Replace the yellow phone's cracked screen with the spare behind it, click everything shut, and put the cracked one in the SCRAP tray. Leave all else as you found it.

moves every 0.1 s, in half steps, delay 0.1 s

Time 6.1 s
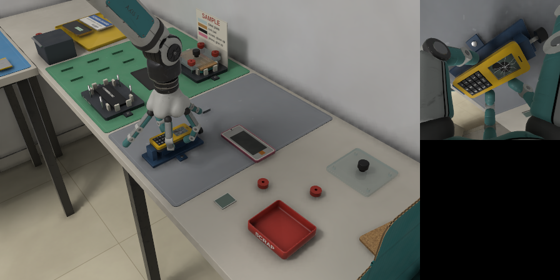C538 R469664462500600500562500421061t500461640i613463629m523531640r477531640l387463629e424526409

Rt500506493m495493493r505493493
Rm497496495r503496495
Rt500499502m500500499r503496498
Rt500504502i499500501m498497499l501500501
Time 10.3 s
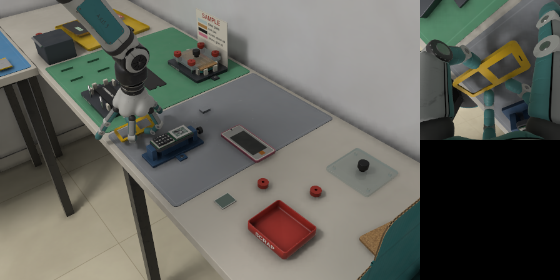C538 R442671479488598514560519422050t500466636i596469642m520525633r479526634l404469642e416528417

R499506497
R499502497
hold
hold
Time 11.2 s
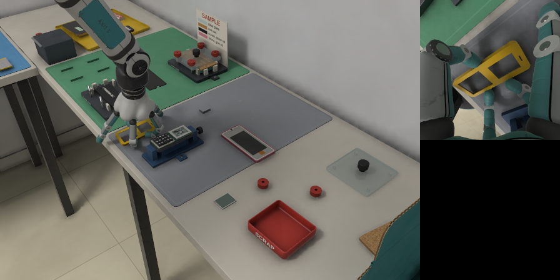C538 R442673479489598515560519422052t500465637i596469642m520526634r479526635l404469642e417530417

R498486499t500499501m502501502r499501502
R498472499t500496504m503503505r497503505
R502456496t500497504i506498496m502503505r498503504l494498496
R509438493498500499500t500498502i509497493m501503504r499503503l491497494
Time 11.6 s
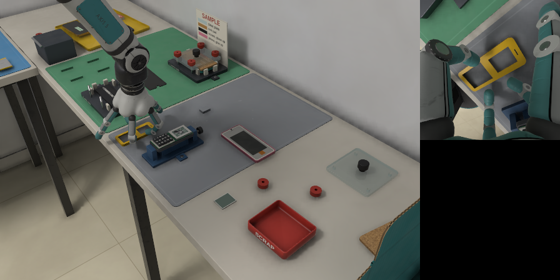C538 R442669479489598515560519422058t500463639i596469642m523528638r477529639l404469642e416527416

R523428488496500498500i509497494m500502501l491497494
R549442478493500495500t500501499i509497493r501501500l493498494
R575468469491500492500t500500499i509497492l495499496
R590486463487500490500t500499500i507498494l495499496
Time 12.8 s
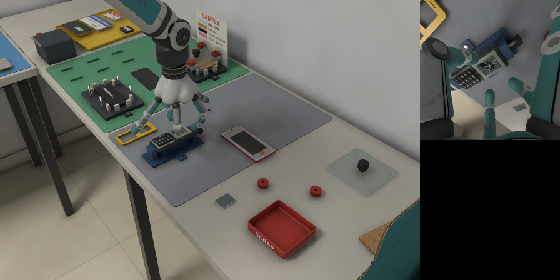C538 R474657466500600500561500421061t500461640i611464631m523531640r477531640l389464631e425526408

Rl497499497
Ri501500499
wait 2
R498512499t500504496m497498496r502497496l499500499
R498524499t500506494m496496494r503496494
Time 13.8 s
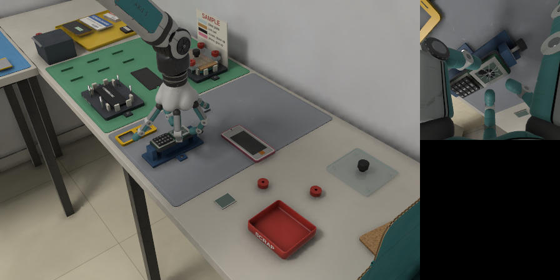C538 R474662466500600500561500421050t500467635i611464631m519527634r480527634l390464631e426529410

Rt500498503i502499498m499500500r500500499
Rt500501500
Rt500501497
hold
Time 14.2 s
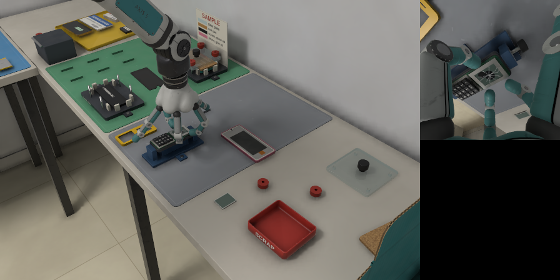C538 R474664466500600500561500421050t500466636i612463630m519526633r481526633l388464630e426530410

Rt500501498m500499499r501498500
R499500497t500505499m498496499r503496500
Rt500508500m495493499r504495500
Rt500509500m497496500
Rt500504500m497496500r503496500
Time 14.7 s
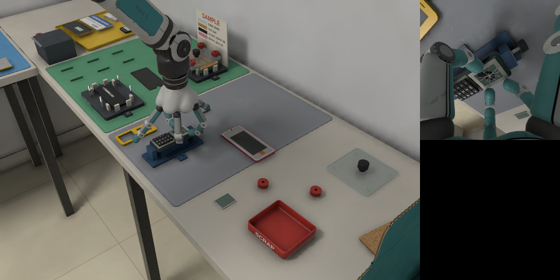C538 R474664466500600500561500421040t500472633i613463629m516523633r483523633l388464630e426530410

Rt500500498i499500501m497495498r503495498
Rt500502496i497501503m496493496r504493496l502501501
R499504497t500503496i493502506l506502505
R496504498i492503507m497495497r503495497l508502506
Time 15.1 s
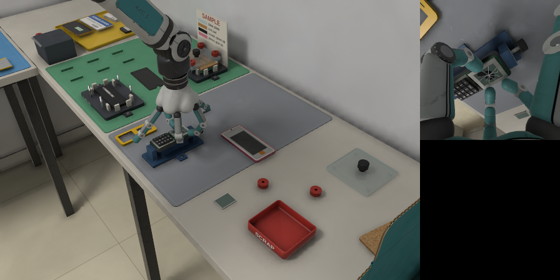C538 R475664466500600500561500421039t500471633i612464630m515522633r485522633l390464632e426530410

R496506498i493502506m498495498l506502505
R496508498i494502505r502495498l503501502
Ri494502505
hold
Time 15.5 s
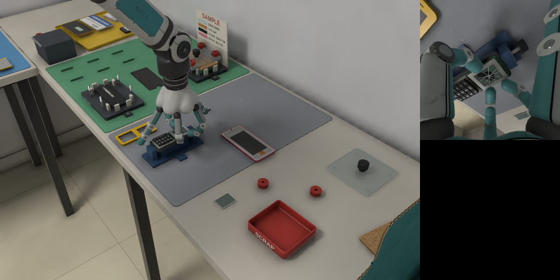C538 R475664466500600500561500421039t500471632i603466637m514522633r485522633l400467640e427530410

Rt500504499m499494498r501494498l503501502
Rl505502503
Rt500506498i501500499m499492497r501492497l504501502
Rt500511494i502499498m496488493r504488493l501500500
Rt500517490i501500499m493483489r507483489l501500500
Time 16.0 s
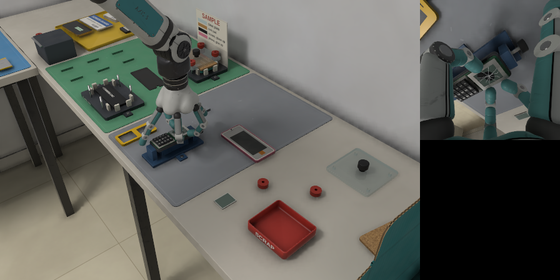C538 R475664466500600500561500421038t500471632i600468640m514522633r485522633l404469642e427530410

Rt500518489i497501502m492482488l503501502
Ri495502503m493482488l505502503
R496502498495500496500t500518490i495502503r507482489l505502503
R496498500490500493500i496501502l503501501
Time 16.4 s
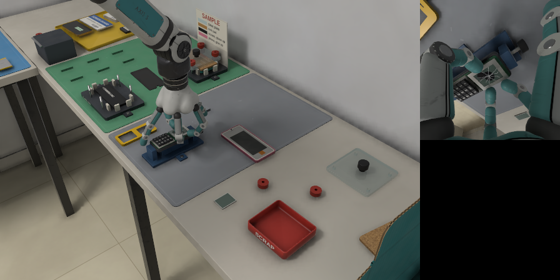C538 R475664466500600500561500421038t500471632i599468640m514522633r486522633l405469642e427530410

R496498500488500493500i496501502r507482488
R496498500489500491500i496501502m493481486l502501500
R496496498488500488500t500516491i496501502r507480486
R496496498487500490500
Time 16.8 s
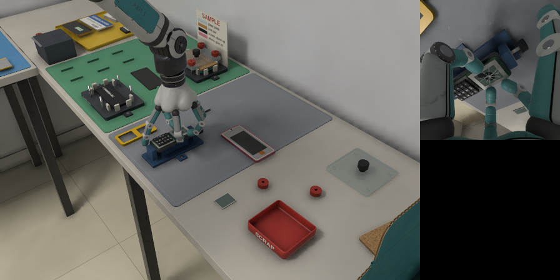C538 R474664466505600493561492421038t500472631i593470643m514523634r486523635l410471644e425531412

R498494499489500491500t500515493i497501501m494479485r506479485l500500501
R498494499491500492500
R498492499491500492500
R498492499491500492500t500514495m494479483r506479483l501500500
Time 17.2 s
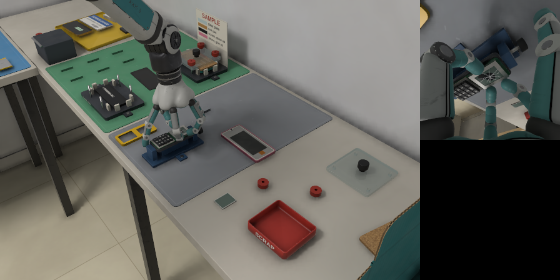C538 R474664466510599486560483422038t500473630i590471645m514523635r486523636l410471645e423532415

R496494498492500492500
R496502500492500494500t500517490m495480485r505480485
R496506498491500496500t500519488m495482487r504482488
R496506498493500495500
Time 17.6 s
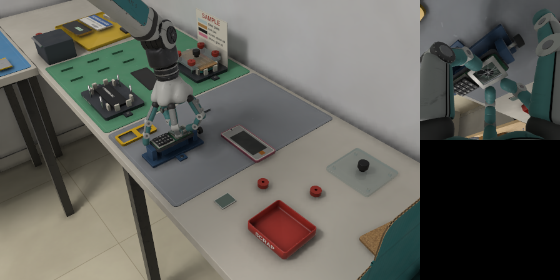C538 R475662466515597481559476423037t500469635i589471645m514520632r486520632l411471645e421532416

hold
R496508498t500519487m496483489r503483489
hold
hold
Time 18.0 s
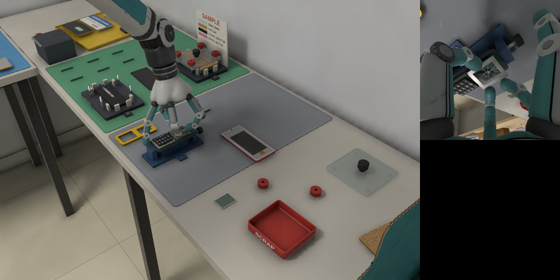C538 R475662466517596479559473424037t500469634i589471645m514520632r486520632l411471645e421533417

R496504498t500517489m498484490r501484491
R496498498t500516490m499485491r500485492
R496494498t500515491m500486493r499486493
R496490498
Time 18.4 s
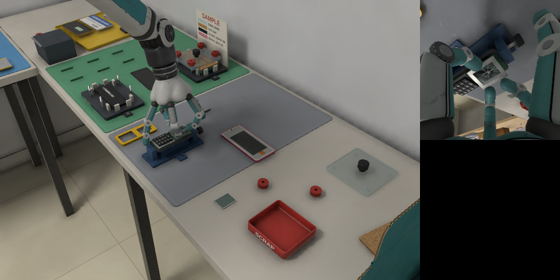C538 R475662466517596479559473424037t500469635i589471645m514519632r486519632l411471645e421533417

R497486497t500515490m501488495r498488495
R497484497t500516489m502489496r498490496
R499490497m502490496r498491497
Rm503491496
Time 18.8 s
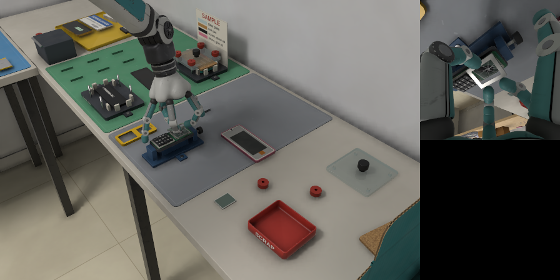C538 R474659466517596478559472424036t500467636i589471645m514517631r485517631l411471645e420531416

hold
hold
R497484501502500501500t500516488m503491497r497492498
R494474508503502503500
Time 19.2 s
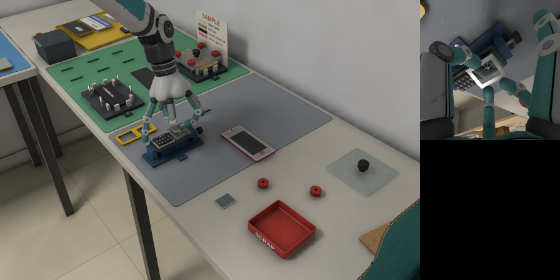C538 R474659466517596478559472424036t500467636i589471645m514517631r485517631l411471645e420531416

R485480529511506509500
R478492549520508515500
R474496565525510517500
R471498570527512518500t500516488m503491497
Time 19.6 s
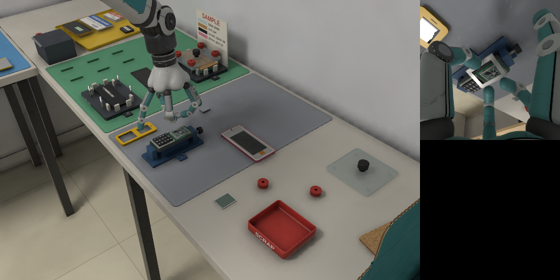C538 R471656473510598486557482420036t500467636i589471645m514517632r485517632l411471645e420530416

R470500574530514517500
R470506574531512518500
R473528562528510516500
R478552549521508511500
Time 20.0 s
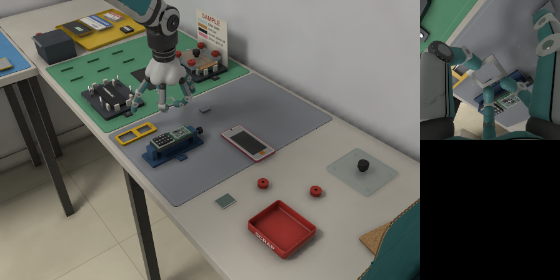C538 R464657492495600508549510414038t500468635i589471645m516518633r484518633l411471645e421534417

R487566529515506506500
R493566510
R496548498
R497528497
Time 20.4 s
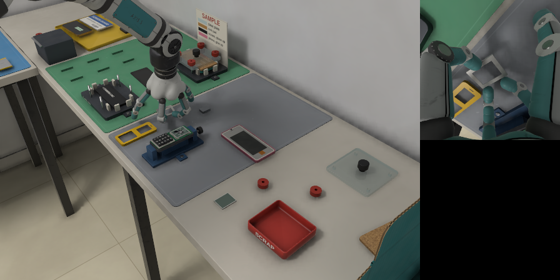C538 R462671497491598516546519413038t500468634i589471645m516518633r483518633l411471645e423544421

R499512497
R499508497
hold
hold
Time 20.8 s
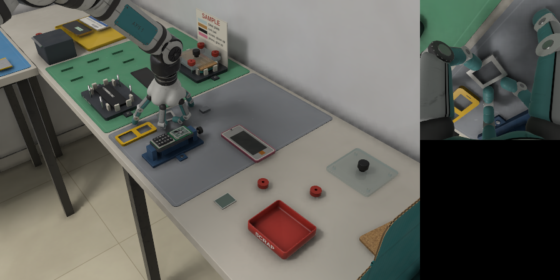C538 R462674497491598517546519413038t500468634i589471645m516518633r483518633l411471645e423547422

hold
R499496497t500512492m501493497r501494497
Rt500504497m500498499r500497499
R499496497t500500501m500501500r499500500
R499492497t500499501r499500500
R499476497m501501500r499501500
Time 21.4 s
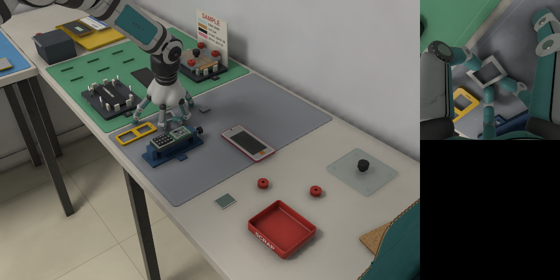C538 R462674497491598517546519413038t500468634i589471645m516518633r483519634l411471645e423547422

R499456497t500497503i503499499m502502500r499503500l497499499
R502434490498498499500t500496504i512496493m504507500r497507500l488496493
R506420476496496498500t500497502i513496492r498507500l487496492
R517432451493494497500t500500499i513496492l487496492
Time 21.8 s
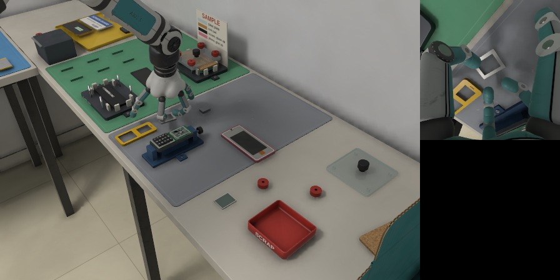C538 R462666497492598516546518413044t500465637i593470643m517521633r482521634l407470643e422540420

R528458425489490495500t500502497i511497492l489497492
R535482410486486492500t500503496i509497493m500501500l491497493
R534492406484484491500i508498494l492497494
R531496413486486492500i505498496
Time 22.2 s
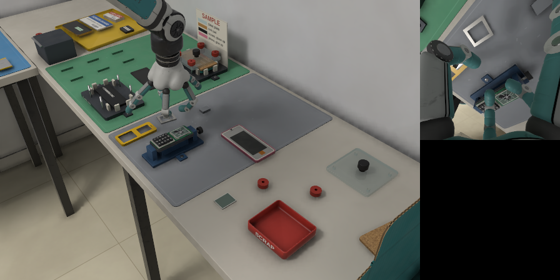C538 R468656482495599509553510416050t500466635i607465634m520526633r481526634l393465634e423530413

R526498431490488493500
R516504454493492495500l499500499
R508508473495496496500
R503508488
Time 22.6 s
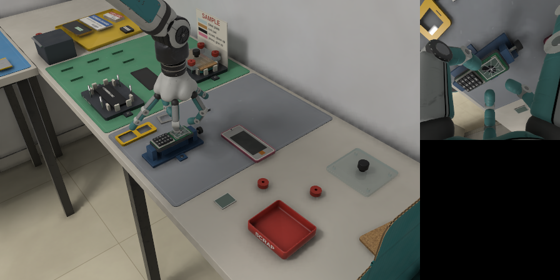C538 R474656468499600502560502420049t500467634i613463629m519526633r480526634l388463629e425526409

R500504496
hold
hold
hold
hold
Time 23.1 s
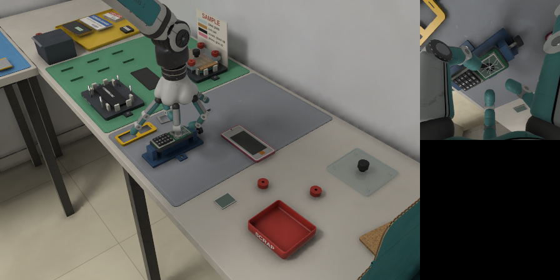C538 R474658466500600500561500421049t500467634i612463630m519526633r480526634l387464629e425526409

hold
R499512497t500503499m498497500r502498499
R499526497t500502499m499499499r501499499
R499526497t500505498i498501501m497497498r503497498l503501503
R499518497t500501500i500500499m498499500r501499500l499500500
